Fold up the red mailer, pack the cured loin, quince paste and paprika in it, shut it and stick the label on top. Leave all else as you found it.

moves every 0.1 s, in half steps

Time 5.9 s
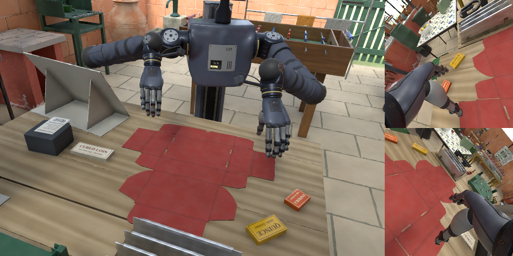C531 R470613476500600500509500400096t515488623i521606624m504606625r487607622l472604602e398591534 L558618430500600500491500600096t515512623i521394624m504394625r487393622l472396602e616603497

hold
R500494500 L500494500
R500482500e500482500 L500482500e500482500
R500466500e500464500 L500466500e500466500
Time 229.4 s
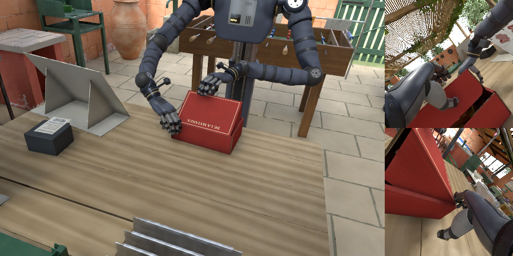C531 R481647493517597483568476431077t515500624i521593625m504593625r487593622l473593608e458590592 L514619515452575455555566551054t516488624i521419625m504419625r487419621l473417609e632603545

Ri501500501 L497526496509500489500t498498500
L500532500504500497500
L504534502498500504500t498497500e508510517
L507536507493500505500e511512524
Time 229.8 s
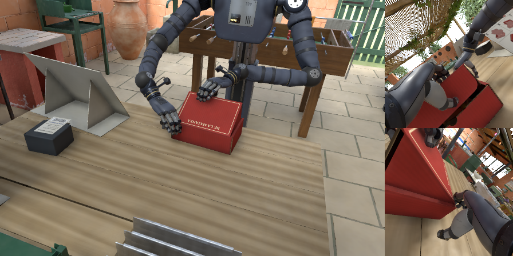C531 R481647493517597483568476431078t515500624i521594626m504593625r487593622l473593608e458590592 L514626516454578457557563553053t515487624i521419625m504419625r487419621l473417609e632604546

L509534509493500505500i500501500
L505522505
Li500503500
Li500504500
L500502496t499495500i500502500r500505500l500505500
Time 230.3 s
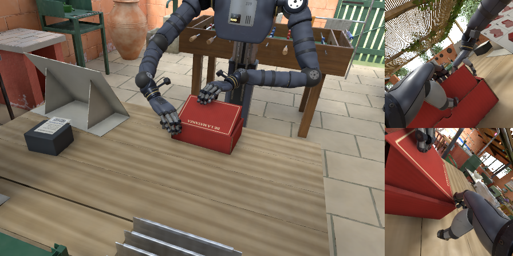C531 R481647493517597483568476431078t515500624i521594626m504593625r487593622l473593608e458590592 L515630517452576456555565552054t515488624i521417625m504419625r487419621l473417609e633606550

Ri500499500 L500502498t500495500i500502500m500501500r500503500l500503500
L501500508500496498500t500498500i500501500r500501500l500501500
L502498516502492496500t500501500i500499500m500499500r500496500l500496500
L504498517509494493500t500504500i500498500m500498500r500495500l500494500
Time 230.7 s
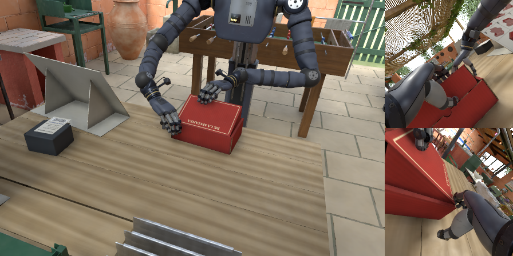C531 R481647493517597483568476431077t515500624i521593626m504593625r487593622l473593608e458590592 L515630518454576455555565553053t515486624i521417625m504419625r487422621l473420609e632607551

L504500513514498488500t500506500i500497500m500497500r500494500l500494500
L505504509516500484500m500498500
R500496498 L503508508518500482500t500505500i500499500m500497500r500495500l500497500
R495472489 L505516511521500478500i500499500m500497500r500496500l500498500
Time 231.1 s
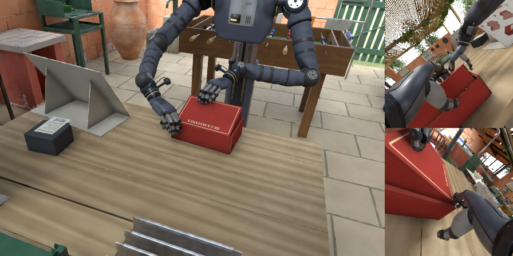C531 R481647493517597483568476431077t515500624i521593626m504593625r487593622l473593608e458590592 L517630521464586464560551561065t515492624i521411625m504413625r487415621l472412609e630606548

R488446480500498500500 L506526513523500477500l500498500
R484436484 L505530511521500480500l500499500e484490480
R481436494 L503530508516500486500l500499500
R480438502 L501524504509500491500
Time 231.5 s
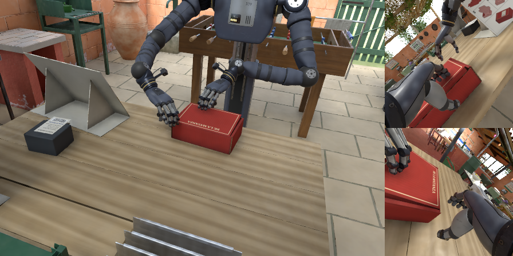C531 R478636490517597483569476432077t515500624i521593626m504593625r487593622l473593608e455584590 L518636524476594476566534567070t515494624i521410625m504409625r487412621l472411609e627604544

R481442504 L500518502m501503500
R487464504 L500510500i500502500m501504500
L500500500
L500474498i500501500m500504500
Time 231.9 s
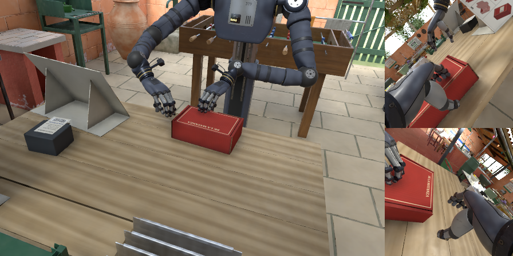C531 R475626491517597483569476432077t515500624i521593626m504593625r487593622l473593608e451581591 L518639524478595478567531568068t515494624i521412625m504410625r487412621l473411609e626604544

L500452498m500504500
L500462500m499500500
Lm500499500
hold
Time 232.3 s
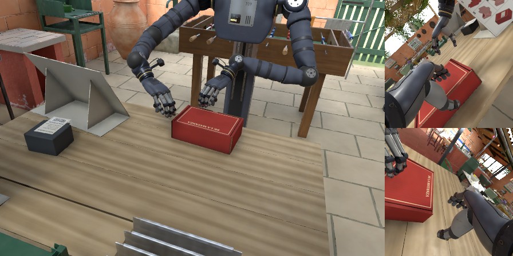C531 R475626491517597483569476432077t515500624i521593626m504593625r487593622l473593608e451581591 L518632524478595478567531568067t515494624i521412625m504413625r487412621l473411609e626603543

Lm500499500
hold
hold
R474500531496512498500 L530482484498506502500
R446500562493524495500e456520595 L562462467495510505500e579458478
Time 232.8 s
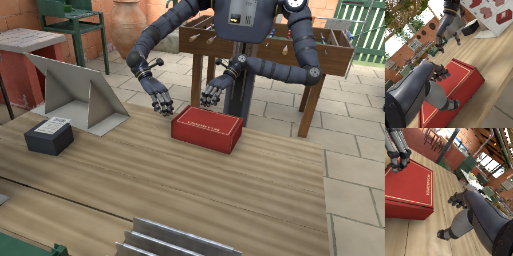C531 R473627493517597482566475430077t515501624i521593626m504593625r487593622l473593608e449582595 L521631523478595478568531567067t515494624i521412625m504412625r487412621l473411609e629602542

R434498577491528495500e454518613 L575454465495510505500e593444477
R436496575491528495500 L573456465495510505500e591440485
R435500573491528495500 L573458463497510506500
R437502571491528495500 L573458461498510504500
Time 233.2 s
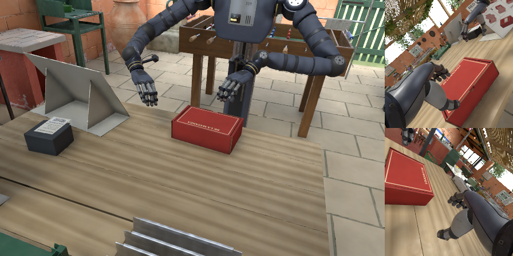C531 R457626511515594470546466418077t515501624i521593626m504593625r487593622l473593608e440584620 L539620513471593477571537559067t515494624i521412625m504412625r487412621l473411609e649589538

R437500573493528495500 L571458462496512503500
R437500573493528495500 L571456462495512505500
R437500573491528495500 L573456463495510505500
R441500567493526495500 L569460464497508506500
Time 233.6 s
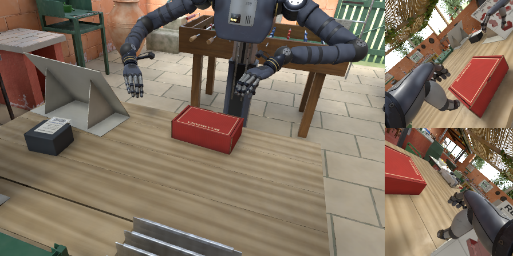C531 R442626527511591460526459413077t515501624i521593626m504593625r487593622l473593608e436578641 L555610505466591476575542552067t515494624i521412625m504412625r487412621l473411609e667572541

R465500540496516498500 L541476479500506504500
R489502511 L513494492
hold
R498502498500500500500
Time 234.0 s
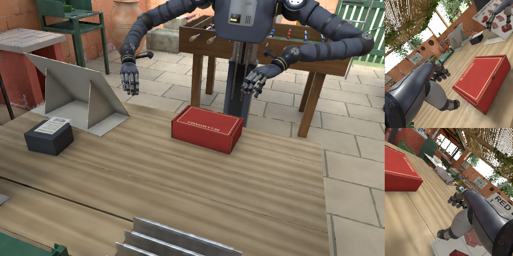C531 R439626530510591459522458412077t515501624i521593626m504593625r487593622l473593608e435576647 L558608503464590477575543551067t515494624i521412625m504412625r487412621l473411609e672566542

hold
hold
hold
L500500500
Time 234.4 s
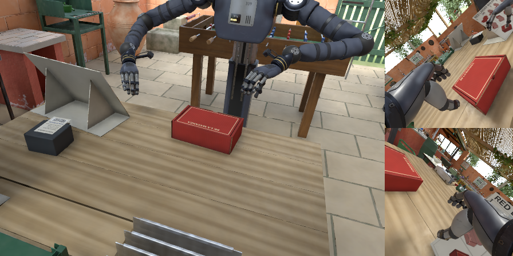C531 R439626530510591459522458412077t515501624i521593626m504593625r487593622l473593608e435576647 L558608503464590477575543551067t515494624i521412625m504412625r487412621l473411609e672566542

hold
hold
L502500500
hold
hold
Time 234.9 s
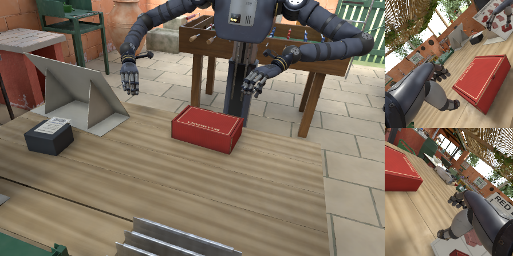C531 R439626530510591459522458412077t515501624i521593626m504593625r487593622l473593608e435576647 L558608503464590477575543551067t515494624i521412625m504412625r487412621l473411609e672566542

hold
B501500498
B504500490
B508500479
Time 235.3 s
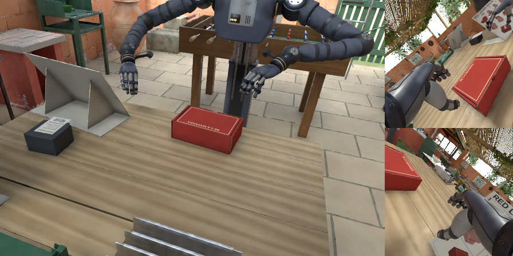C531 R437626532509591459520458412077t515501624i521593626m504593625r487593622l473593608e435576648 L556608502464590477576543549067t515494624i521412625m504412625r487412621l473411609e671566541

L496502498 B513500468
R496502500 B517499459
L496502500 B520499450
B523499443
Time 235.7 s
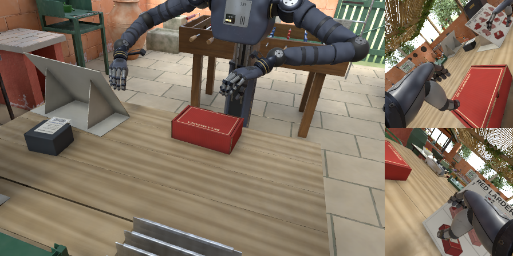C531 R422626543503591458508458410077t515501624i521593626m504593625r487593622l473593608e435576657 L535609498461590482582543538067t515494624i521412625m504412625r487412621l473411609e656566522

R500500502 B526498436
L498500500 B529498430
L496500500 B531498427
B532498424
